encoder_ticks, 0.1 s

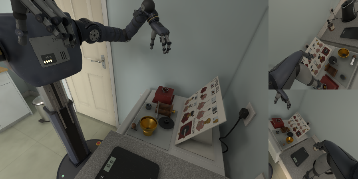R joints 117 47 -68 125 -78 87 -130, 372 -94 566, 0 0 -100, 82 57 0, 96, tips 15 -12 123, 21 106 124, 4 106 125, -13 107 122, -28 104 102. L joints -18 76 51 122 87 -88 8, 400 428 439, 1 4 -100, -97 24 0, 90, tips 15 4 125, 24 -99 126, 6 -102 125, -10 -40 66, -21 -39 59. Torso joints 876. Base. Camera 714 -215 626, -50 67 -54, 80 60 0
3383,2581,1272,3474,1162,3040,574,96,15,-12,123,21,106,124,4,106,125,-13,107,122,-28,104,102,1843,2908,2626,3436,3033,1043,2134,90,15,4,125,24,-99,126,6,-102,125,-10,-40,66,-21,-39,59,876,0,0,2048

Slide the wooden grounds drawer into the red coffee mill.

3383,2582,1272,3475,1162,3039,575,96,15,-12,123,21,106,124,4,106,125,-13,107,122,-28,104,102,1800,2876,2567,3412,3023,1141,1980,94,15,8,124,24,-101,126,6,-102,125,-10,-40,66,-21,-39,59,876,0,0,2048
